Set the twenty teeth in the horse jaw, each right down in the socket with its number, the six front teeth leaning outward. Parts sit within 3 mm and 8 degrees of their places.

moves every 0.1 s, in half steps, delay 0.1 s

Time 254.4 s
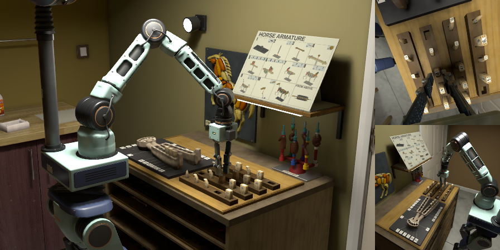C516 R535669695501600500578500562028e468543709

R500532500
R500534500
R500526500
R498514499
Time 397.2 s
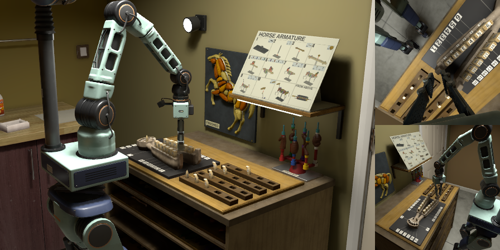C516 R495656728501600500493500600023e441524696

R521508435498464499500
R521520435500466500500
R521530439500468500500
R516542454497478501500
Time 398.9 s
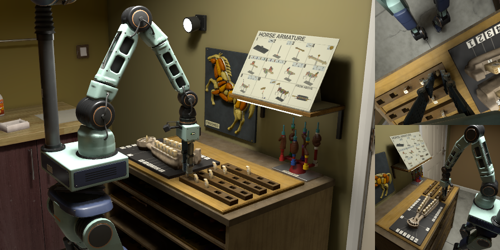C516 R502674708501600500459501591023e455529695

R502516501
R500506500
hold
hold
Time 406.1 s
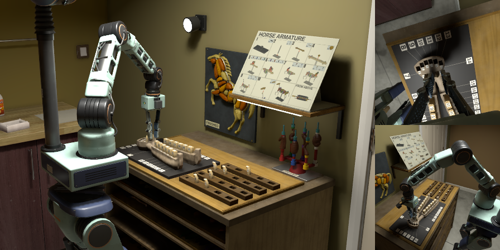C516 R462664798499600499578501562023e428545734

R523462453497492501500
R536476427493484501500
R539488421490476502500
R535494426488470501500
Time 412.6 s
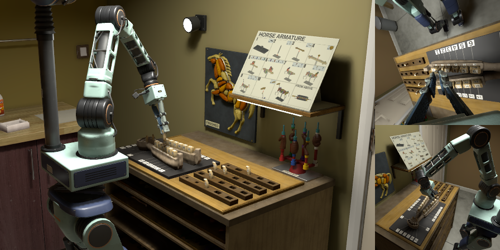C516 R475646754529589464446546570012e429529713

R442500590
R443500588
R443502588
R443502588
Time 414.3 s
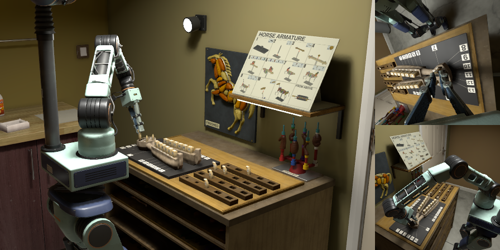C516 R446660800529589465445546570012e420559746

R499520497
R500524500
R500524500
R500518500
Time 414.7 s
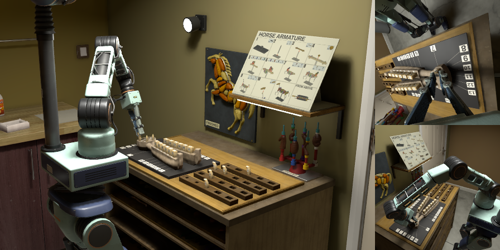C516 R446663799529589464446546570012e420560746

R500510500
hold
hold
R500500500
hold
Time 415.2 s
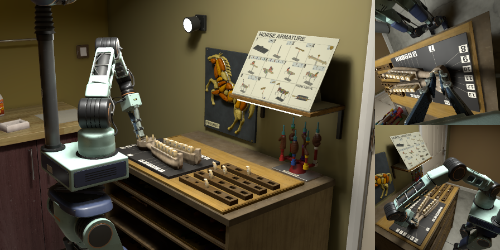C516 R446666799529589464446546570012e420561747

hold
hold
R500500500500500500510
hold
hold
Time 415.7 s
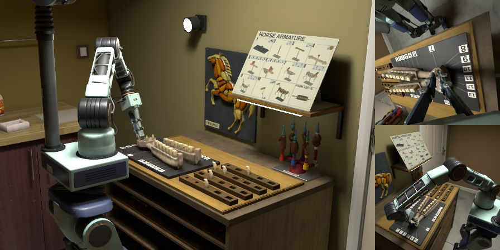C516 R446666799529589464446546570015e420561747

hold
hold
hold
hold
R496490504
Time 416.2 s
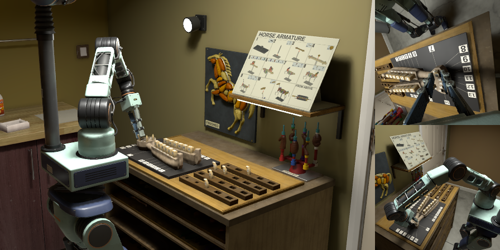C516 R446666799529589464446546570022e420561747

R493478510
R493466510
R504462502
R531468482
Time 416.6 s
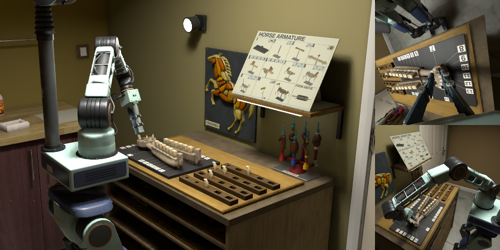C516 R445660801529589465445546570022e420560747

R561480459
R579490443
R582494438
R586496435
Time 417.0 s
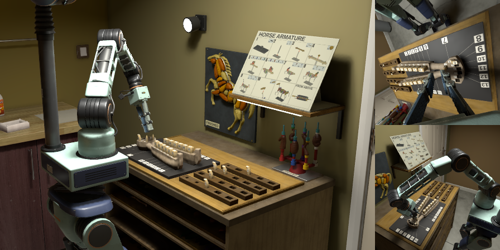C516 R458656791529589465445546570022e424552741

R588498434
R586500435
R586500435
R586498435
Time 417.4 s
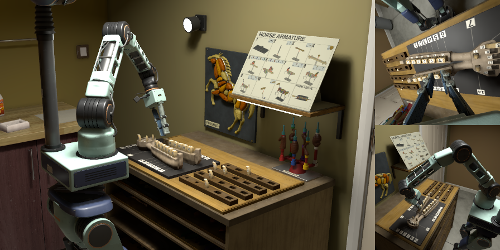C516 R475656779529589465445546570022e432545733

R588498434500500500500
R587500436
R587500436
R587500434
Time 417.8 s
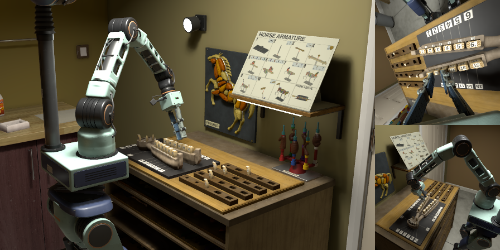C516 R497656762529589465445546570022e439541727

R586498435
R587502436
R585508437500500500500
R576524442
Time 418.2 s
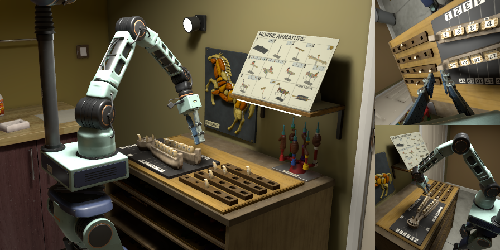C516 R514656749529589465445546570022e447539722

R567540451
R543550468
R521552484
R507538495
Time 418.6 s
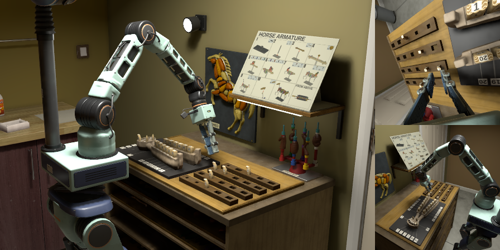C516 R528665738528589465445545570022e456543722

R503524499
R499512502
hold
hold
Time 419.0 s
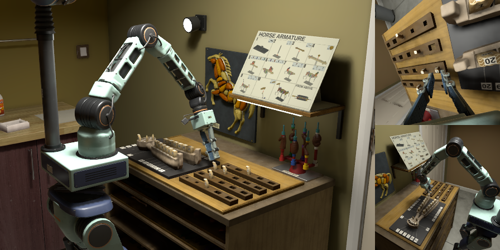C516 R528670738529589465445546570022e458547724

hold
R504512493
R508526488
R509528487
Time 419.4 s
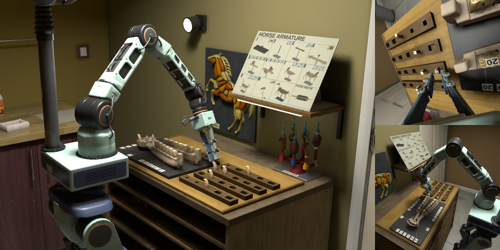C516 R529672737529589465445546570022e458547724

R506520492
R503510495
hold
hold
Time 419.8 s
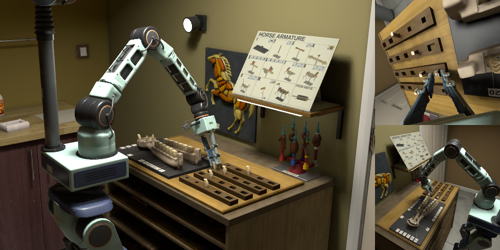C516 R530675735529589465445546570022e460549725

R500500500500500500478
hold
hold
hold
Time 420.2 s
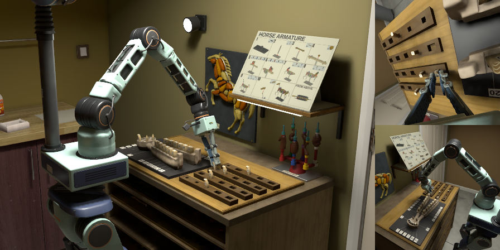C516 R530675735529589465445546570013e460549725

hold
hold
hold
hold
R499486502
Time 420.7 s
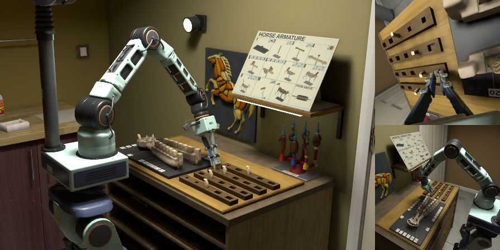C516 R530675735529589465445546570012e460549725

R499468502
R496442503
R493422505
R480410517
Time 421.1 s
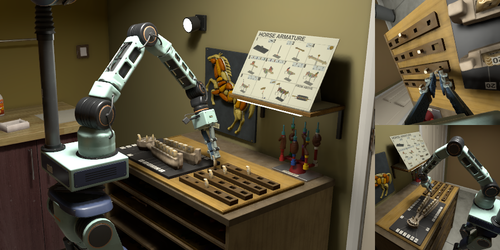C516 R530666736529589465445546570012e458545723

R465412530
R446430542
R431452553
R423474560
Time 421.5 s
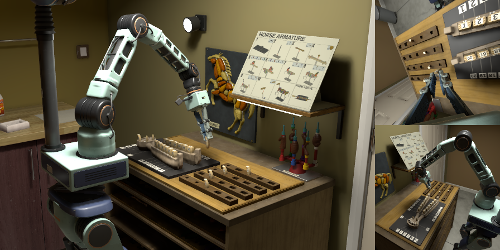C516 R520649743529589465445545570012e449537717

R421488566
R420498567498500499500
R418500566
R418500566
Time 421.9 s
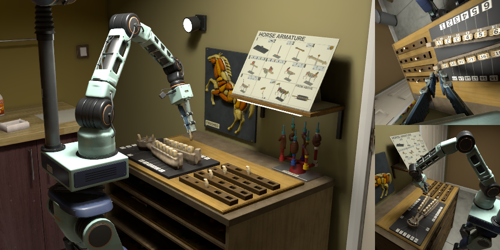C516 R503646758530589464445547570012e442536720

R418500566
R419502565
R418502566498500499500
R418502566
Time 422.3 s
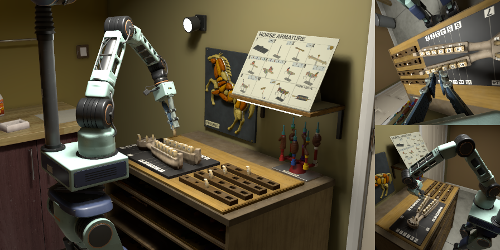C516 R484646773530588464446547570012e435539727

R417502568
R418502566
R418502566500500500500
R421504566
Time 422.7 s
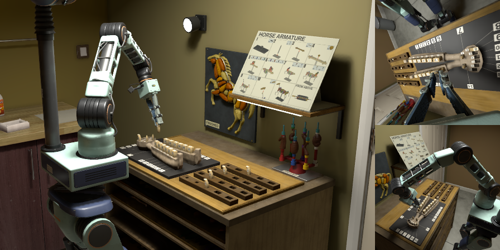C516 R466647788530588463446548569012e429546735

R421510564
R430524555500500500500
R444536546
R469548527
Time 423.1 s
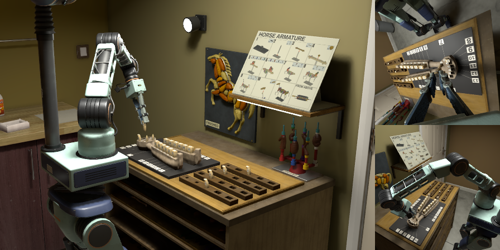C516 R450650801530588463446548569012e422556744

R489550508
R500540500
R500524500
R500510500
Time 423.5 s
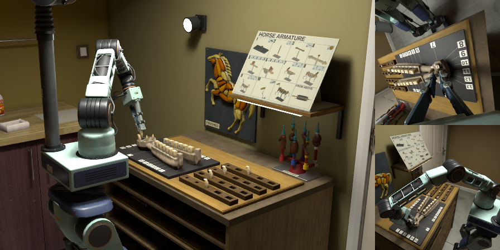C516 R447659803530588463446548569012e421563748

hold
hold
R500506500
R500512500
R500520500
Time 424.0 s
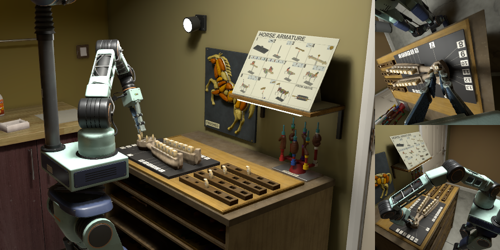C516 R447661803530588463446548569012e421564749

R502524501
R501524498
R501518498
R500510500
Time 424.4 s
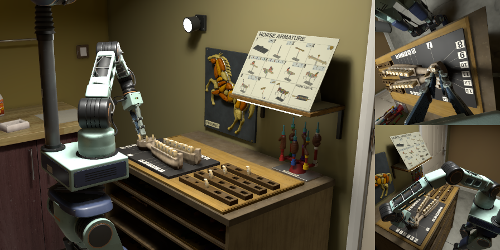C516 R447666803530588463446548569012e421566750

hold
hold
R500502500
hold
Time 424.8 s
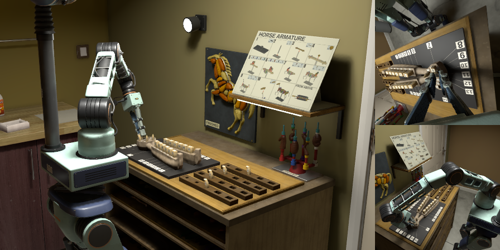C516 R447666803530588463446548569012e421567750

hold
hold
R500500500
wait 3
R500500500500500500510
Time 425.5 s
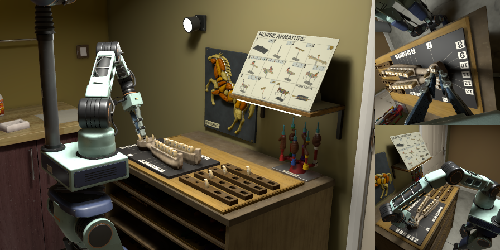C516 R447666803530588463446548569012e421566750

hold
hold
hold
hold
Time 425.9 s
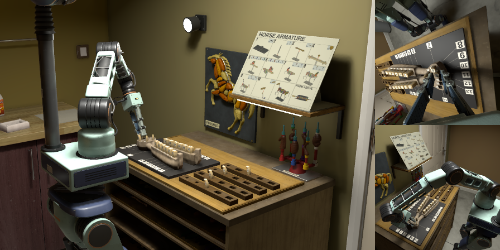C516 R447666803530588463446548569022e421566750

hold
R495492506
R492482512
R495468511
R504460500
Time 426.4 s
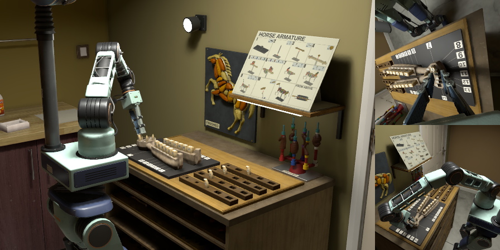C516 R446663805530588463446548569022e420566750

R531466478
R560478452
R577486435
R582492429
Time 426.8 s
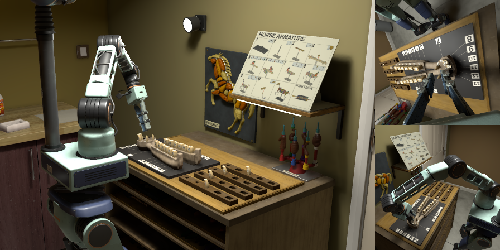C516 R455656798530588463446548569022e423559746

R585498428
R585500428501500503500
R586498426
R586498426
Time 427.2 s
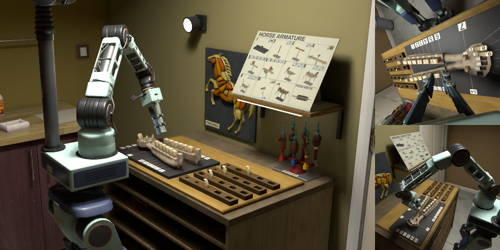C516 R474656782529588464445547570022e430548737

R583500427
R585500428
R585498428500500500500
R586498426
